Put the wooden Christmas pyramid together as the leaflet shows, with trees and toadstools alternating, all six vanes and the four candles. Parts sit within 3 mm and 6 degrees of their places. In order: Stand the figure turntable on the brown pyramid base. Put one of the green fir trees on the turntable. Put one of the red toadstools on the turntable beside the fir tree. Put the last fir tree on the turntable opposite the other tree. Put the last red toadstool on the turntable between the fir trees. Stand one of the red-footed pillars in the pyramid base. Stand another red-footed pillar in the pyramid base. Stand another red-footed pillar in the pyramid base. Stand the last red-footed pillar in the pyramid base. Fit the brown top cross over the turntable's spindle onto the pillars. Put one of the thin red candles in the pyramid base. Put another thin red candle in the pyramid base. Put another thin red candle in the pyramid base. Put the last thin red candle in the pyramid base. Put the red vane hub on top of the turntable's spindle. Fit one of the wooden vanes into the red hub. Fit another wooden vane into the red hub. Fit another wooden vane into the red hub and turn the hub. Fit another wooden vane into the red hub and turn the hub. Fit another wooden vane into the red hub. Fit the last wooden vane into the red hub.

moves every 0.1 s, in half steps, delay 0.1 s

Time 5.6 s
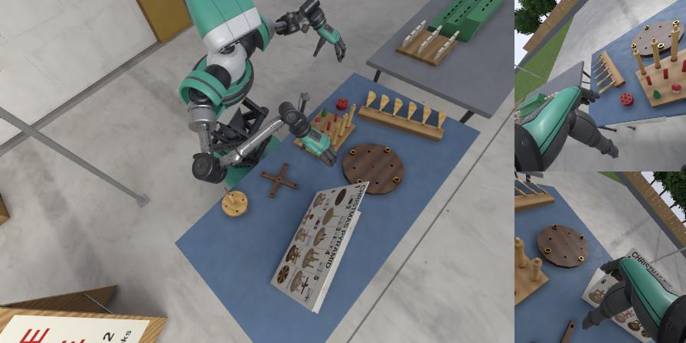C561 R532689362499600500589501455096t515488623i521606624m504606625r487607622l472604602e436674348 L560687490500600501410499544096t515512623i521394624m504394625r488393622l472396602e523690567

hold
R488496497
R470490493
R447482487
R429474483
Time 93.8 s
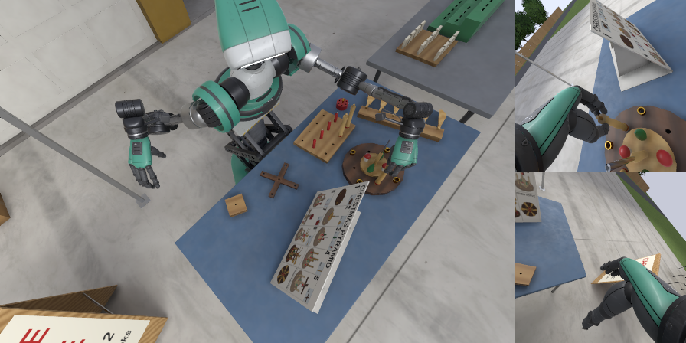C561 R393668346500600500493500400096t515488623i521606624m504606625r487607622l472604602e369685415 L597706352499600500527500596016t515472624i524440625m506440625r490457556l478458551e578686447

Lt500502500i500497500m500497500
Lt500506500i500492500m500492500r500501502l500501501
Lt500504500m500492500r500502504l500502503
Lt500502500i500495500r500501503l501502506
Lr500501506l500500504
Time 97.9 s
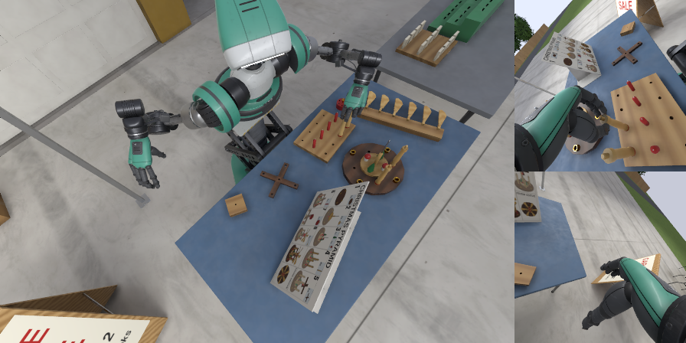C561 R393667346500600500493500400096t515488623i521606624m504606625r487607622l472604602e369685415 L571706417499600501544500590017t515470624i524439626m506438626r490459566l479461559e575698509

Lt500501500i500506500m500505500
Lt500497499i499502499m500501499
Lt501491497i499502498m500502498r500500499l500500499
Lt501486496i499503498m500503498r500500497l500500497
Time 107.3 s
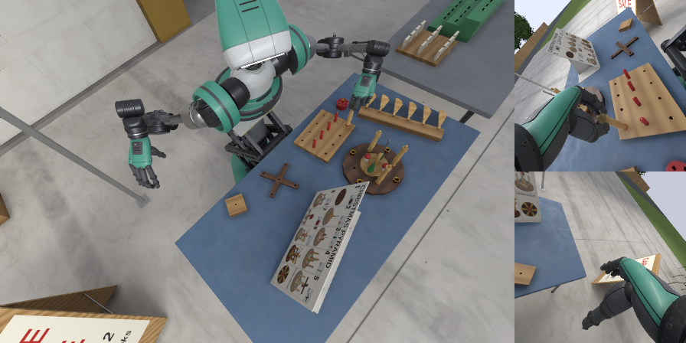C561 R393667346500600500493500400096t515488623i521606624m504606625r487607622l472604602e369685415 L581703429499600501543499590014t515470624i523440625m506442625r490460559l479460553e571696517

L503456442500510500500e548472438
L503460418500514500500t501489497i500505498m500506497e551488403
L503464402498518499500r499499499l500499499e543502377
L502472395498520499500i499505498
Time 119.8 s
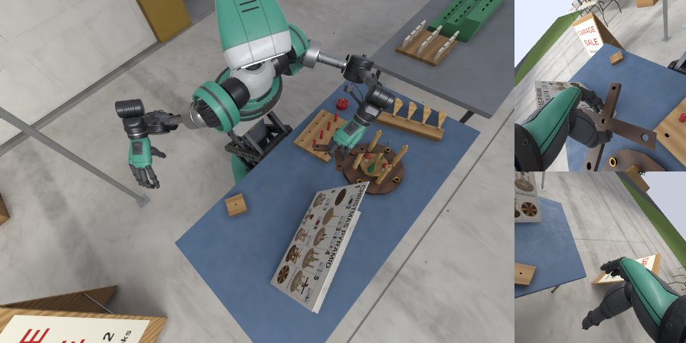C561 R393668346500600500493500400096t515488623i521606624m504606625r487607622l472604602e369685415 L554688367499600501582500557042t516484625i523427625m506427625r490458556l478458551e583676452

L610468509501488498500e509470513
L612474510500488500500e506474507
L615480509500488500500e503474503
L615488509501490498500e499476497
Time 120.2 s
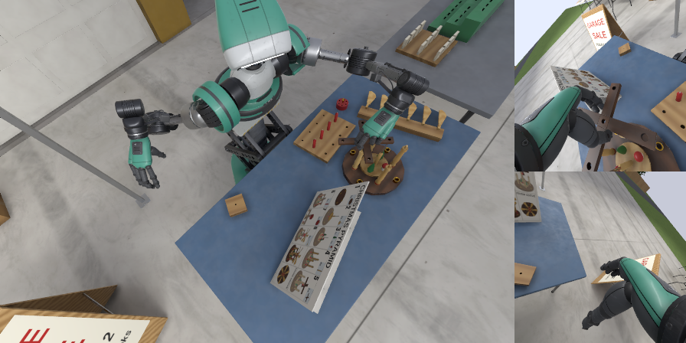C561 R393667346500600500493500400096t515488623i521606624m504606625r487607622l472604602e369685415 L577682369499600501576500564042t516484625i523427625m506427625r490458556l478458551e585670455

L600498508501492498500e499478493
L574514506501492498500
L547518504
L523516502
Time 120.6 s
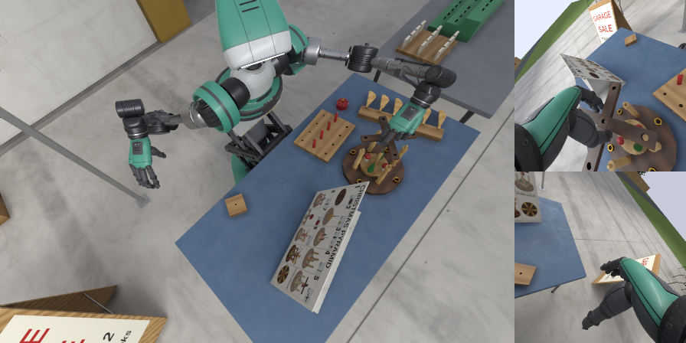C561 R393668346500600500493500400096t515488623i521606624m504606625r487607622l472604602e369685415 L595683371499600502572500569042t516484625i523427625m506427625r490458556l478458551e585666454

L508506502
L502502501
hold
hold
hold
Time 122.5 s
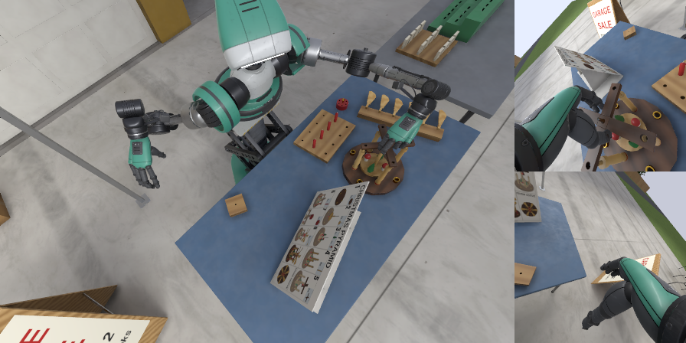C561 R393668346500600500493500400096t515488623i521606624m504606625r487607622l472604602e369685415 L597695371498600502572500569042t515484624i523427625m506427625r490457556l478458551e585672455

hold
L500498500t502482497i501508498
hold
hold
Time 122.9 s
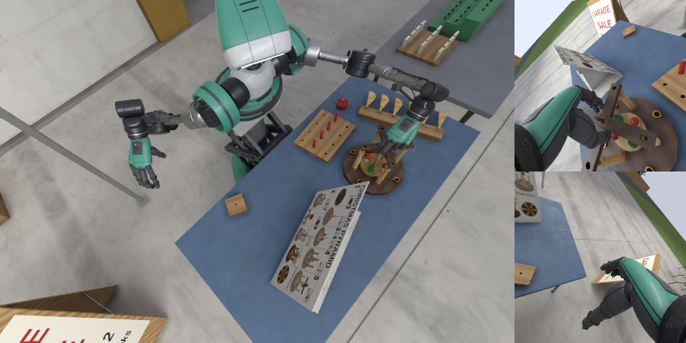C561 R393668346500600500493500400096t515488623i521606624m504606625r487607622l472604602e369685415 L597697371498600502572500569042t515484624i523427625m506427625r490457556l478458551e585673456

L499500502
L499500502500498500500
L499502502
L499504502
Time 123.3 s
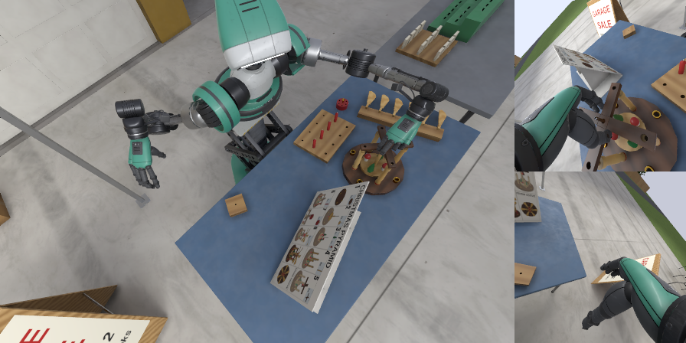C561 R393668346500600500493500400096t515488623i521606624m504606625r487607622l472604602e369685415 L597697371498600502572500569042t515484624i524427625m506427625r490457556l478458551e585673456

L499506502499500502500
L500508500
L500512500
L500512500
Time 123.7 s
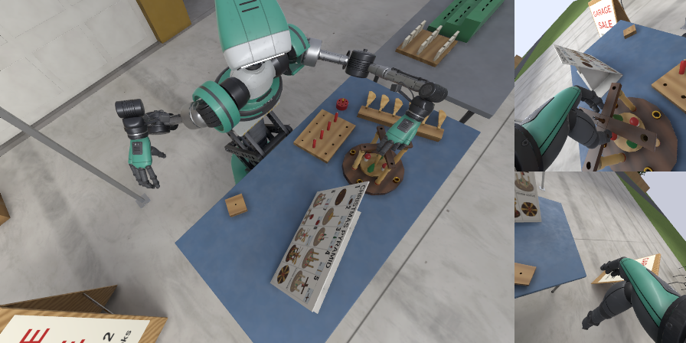C561 R393668346500600500493500400096t515488623i521606624m504606625r487607622l472604602e369685415 L597698371497600502572501570042t515484624i524427625m506427625r490457556l478458551e585674457

L499512502
L500510500
L500510500
L500506500
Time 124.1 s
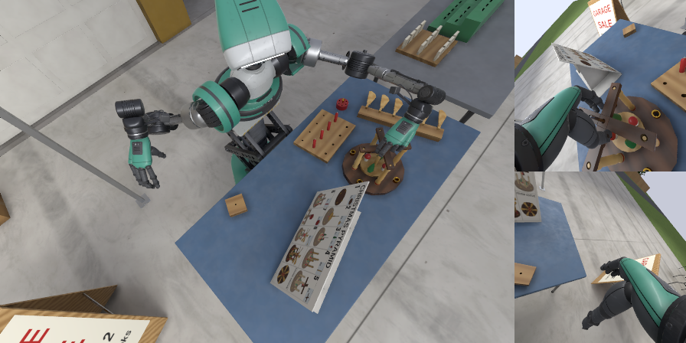C561 R393668346500600500493500400096t515488623i521606624m504606625r487607622l472604602e369685415 L597701371497600502572501570042t515484624i524427625m506427625r490457556l478458551e585676457

hold
hold
Lt502483498
Lt501492499i500504499m499504499
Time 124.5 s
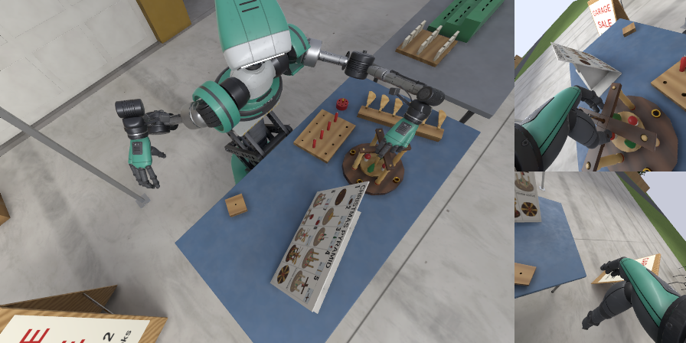C561 R393668346500600500493500400096t515488623i521606624m504606625r487607622l472604602e369685415 L597702371497600502572501570042t515484624i524427625m506427625r490457556l478458551e585676457

L500500500t500500499i500499500m500499500
Lt500501500
Lt500501500i500498500m500498500
Lt500501500i500498500m500498500
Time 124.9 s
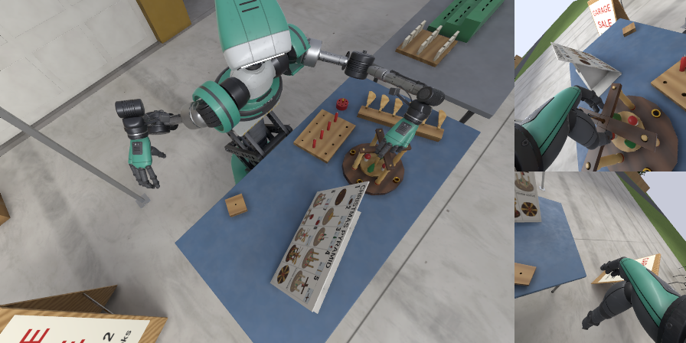C561 R393668346500600500493500400096t515488623i521606624m504606625r487607622l472604602e369685415 L597702371497600502572501570047t515487624i523425625m507425625r490457556l478458551e585676457

Lt500502500i500497500m500497500
Lt500506500i500493500m500492500r500501502l500501501
Lt500505500r500502506l501503503
Lt500501500m500496500r500501504l501502506
Lt500498500r501503504l501501504
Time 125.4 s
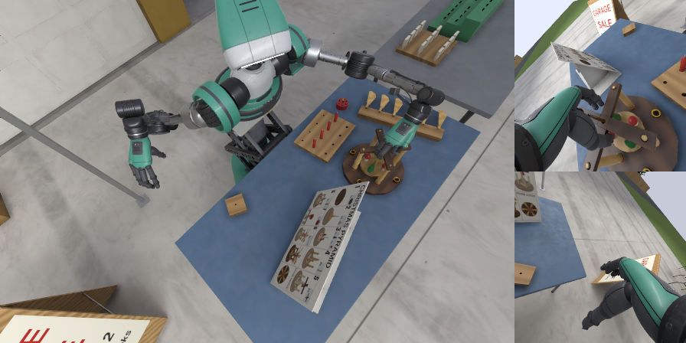C561 R393668346500600500493500400096t515488623i521606624m504606625r487607622l472604602e369685415 L597702371497600502572501570059t515491624i523418625m507417625r490459560l478460553e585676457

L500486500r501502504
L500468500l500500502
L500466500r500500502
L499480502r499499501l500500502
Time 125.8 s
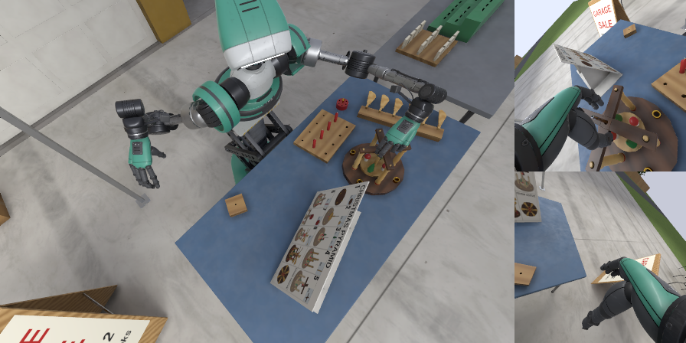C561 R393667346500600500493500400096t515488623i521606624m504606625r487607622l472604602e369685415 L597698371497600502572501570057t515489624i523418625m507417625r491461564l478460557e585675457

Lr499499501
L500498500r500499501l500500501
hold
L497496503t500496500i500503500m500504500r500500501l501501501
L482486520500504500500t500490500i500509500m500509500e509498524
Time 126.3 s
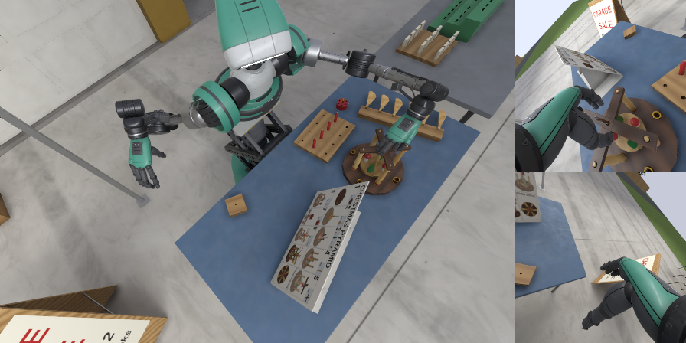C561 R393668346500600500493500400096t515488623i521606624m504606625r487607622l472604602e369685415 L597697371497600502572501570057t515489624i523418625m507417625r490460565l478460559e585674456

L464478541500508500500t500488500i500512500m500512500e514500546
L442480564499514497500t500497501i500504501m500504500
L426492578501518498500t500496500i500501500m500502499r500500499l500500499
L417508585500520500500t499500500i500503500m500503500r500499500l500499500
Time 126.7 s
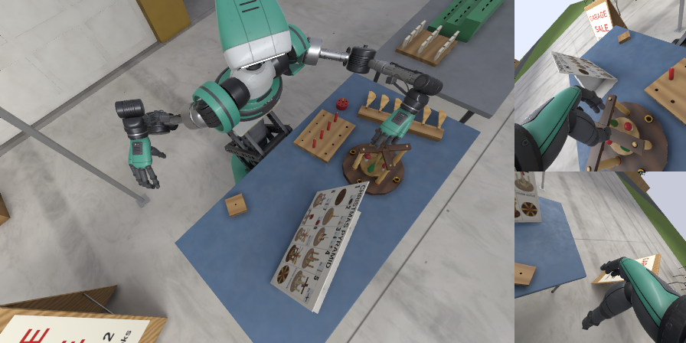C561 R393667346500600500493500400096t515488623i521606624m504606625r487607622l472604602e369685415 L590693378498600501575500566037t515479624i523428625m507428626r490460566l479461560e588674464

L414520582501520503500t500495500i500505500m500505500l500500501
L414530577502522501500t500497500i500502500m500501500l500500501
L414538573502522501500t501489498i500505499m500504499r500500498l500500498e497518569
L414542573500524500500t500498500i500502500m500501500r500501500l500500499
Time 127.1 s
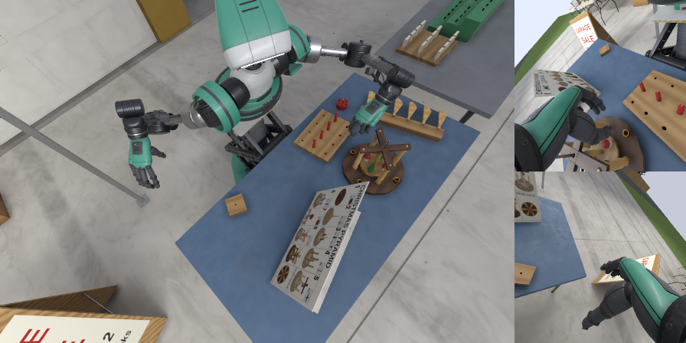C561 R393668346500600500493500400096t515488623i521606624m504606625r487607622l472604602e369685415 L574697394500600501584500555030t515476625i523431626m507431625r490459566l479461560e588680479

L416548572500522500500t500494499i500504499m500504499r500500499l500500499
L419552571502522501500t500503501i500499501m500499501r500500501l500500501
L427560568501520503500i500498500
L446566555499516502500
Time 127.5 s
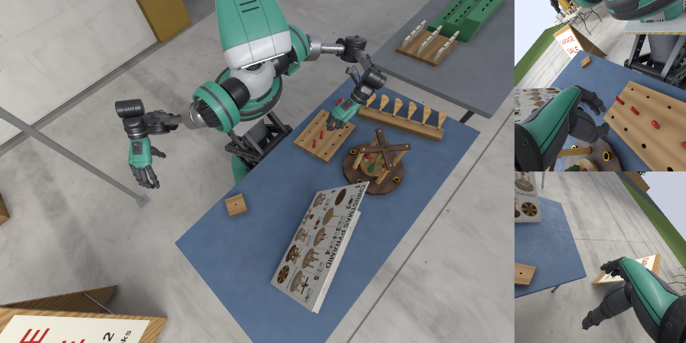C561 R393667346500600500493500400096t515488623i521606624m504606625r487607622l472604602e369685415 L555707409501600501592499540024t515472624i524433626m507433625r490460566l478461559e586683495

L465566539500512500500t500502500
L482546520
L491522509
L499506502
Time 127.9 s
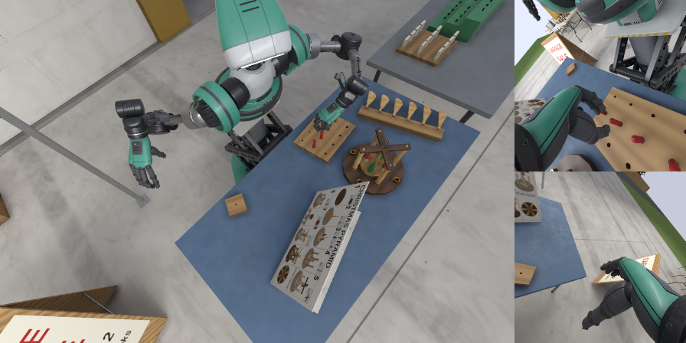C561 R393667346500600500493500400096t515488623i521606624m504606625r487607622l472604602e369685415 L549718416501600501594499533028t515474624i524432625m507432626r490460566l478461559e584685501

hold
L500500500
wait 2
L500502500t500499500m500502499
L500512500499502502500t500495500i500504500m500506499
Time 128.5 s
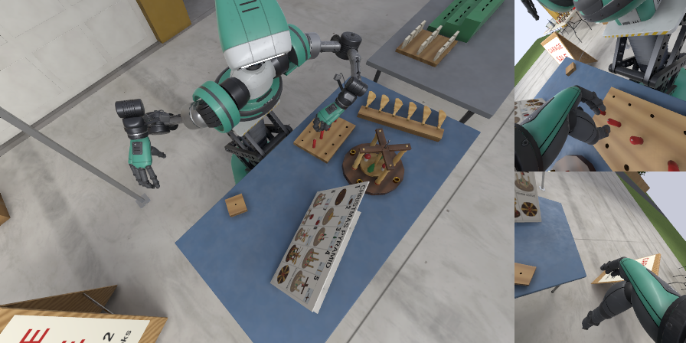C561 R393668346500600500493500400096t515488623i521606624m504606625r487607622l472604602e369685415 L548719416501600501594499533028t515475624i524432625m507432626r490460566l478461559e584685501

L502524501
L502532501t500495500i500504500m500505500
L500536500t500496500i500504500m500504500
L500534500500502500500t500496500i500504500m500504500e497504501
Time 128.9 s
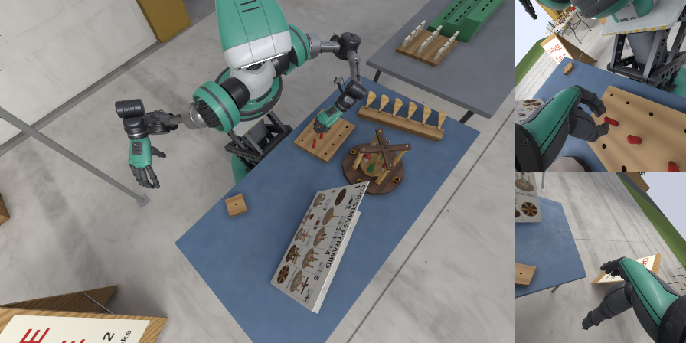C561 R393668346500600500493500400096t515488623i521606624m504606625r487607622l472604602e369685415 L549724416500600501595500533017t515469624i524436625m507438625r490460566l478461559e583686502

L500530500t500496500i500504500m500504500e499502502
L500518500500500500500t500496500i500505500m500504500
L500508500t500496500i500505500m500504500
Lt500501500i500500499m500502500
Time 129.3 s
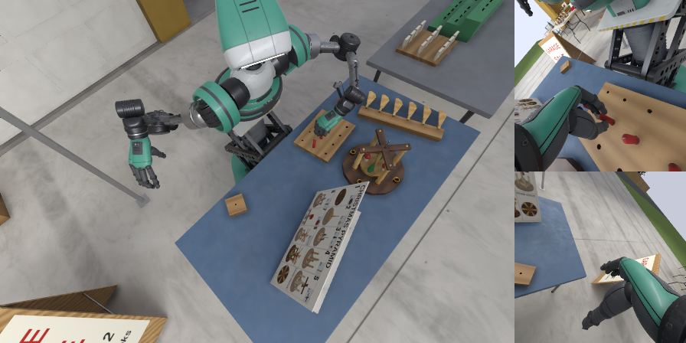C561 R393668346500600500493500400096t515488623i521606624m504606625r487607622l472604602e369685415 L548729416499600501595500532008t515465625i524441626m507443625r490460566l478461559e583687502

Lt500495498i500501499
Lt501490497i499503499m499502499r500500497l501500498
Lt501489497i499504499m499503498
Lt500493498r500500497l501500497
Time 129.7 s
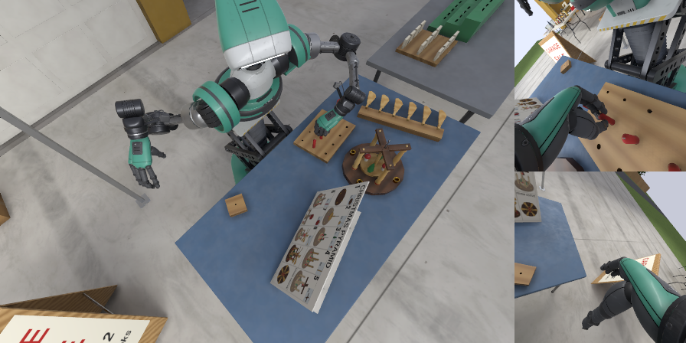C561 R393668346500600500493500400096t515488623i521606624m504606625r487607622l472604602e369685415 L549729416500600501595500532006t515463624i524441625m506444625r490460564l479461558e583687502

Li499506498r500500497
Lr500500497l501500498
Lt501493498r500500497l500500498
Lr500500497l500500498
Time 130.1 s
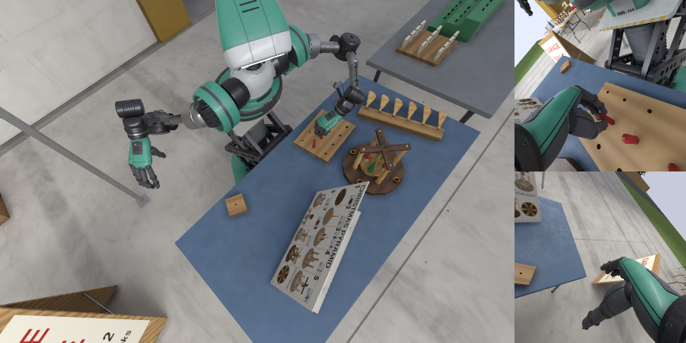C561 R393668346500600500493500400096t515488623i521606624m504606625r487607622l472604602e369685415 L549729416500600501595500532005t515463624i524441625m506445624r490460561l479461555e583687502

L500492500l500500498
L500478500t501492497r500499497l500499498
L503466499l500499498
L509458495500498500500i499506498
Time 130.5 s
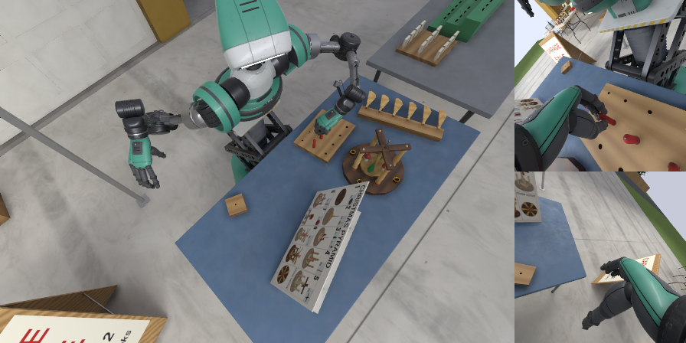C561 R393667346500600500493500400096t515488623i521606624m504606625r487607622l472604602e369685415 L549725416500600501595500532005t515463624i524441625m506445624r490459557l479460552e583686502

L525448485499492502500t501492498m500503499r499499499l500499499
L548434472500482500500t501491498
L564424461500476500500
L572424458500474500500t501491497i498507498r500498499l500499499
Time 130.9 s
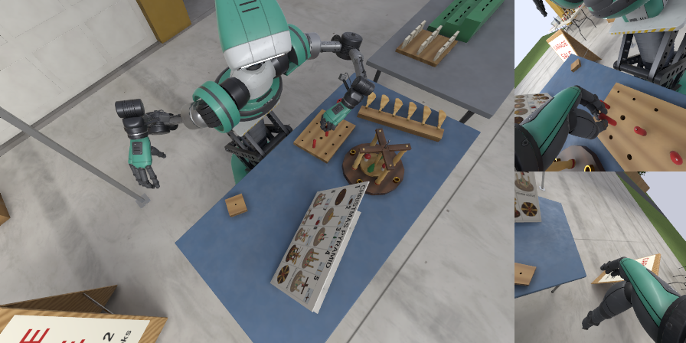C561 R393667346500600500493500400096t515488623i521606624m504606625r487607622l472604602e369685415 L555715413499600501592500540005t515463624i524441625m506445625r490459556l478459551e585684500

L573426456500474500500t501490497
L575426457500472500500
L574426455500470500500e512474459
L575430451501468498500
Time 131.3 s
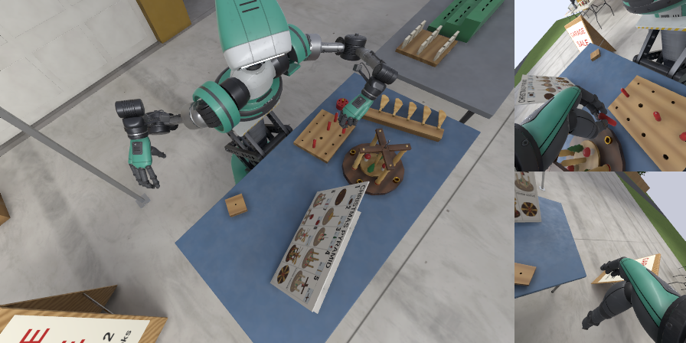C561 R393668346500600500493500400096t515488623i521606624m504606625r487607622l472604602e369685415 L570700404498600501583501556005t515463624i524441625m506445625r490457556l478458551e587681493

L577434447501466498500
L577440443501466498500
L577444438499466497500
L576450431499466497500
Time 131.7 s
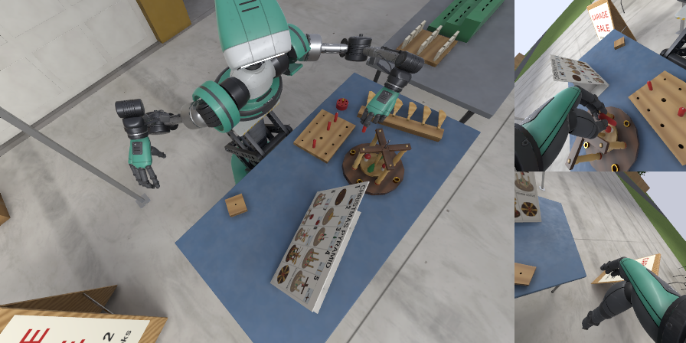C561 R393668346500600500493500400096t515488623i521606624m504606625r487607622l472604602e369685415 L587686392499600501566500576005t515463624i524441625m506445625r490457556l478458551e589674479

L575458427499466497500
L575468422499466497500e495460429
L573484417499466497500e491462430
L572504414499466497500e483472426
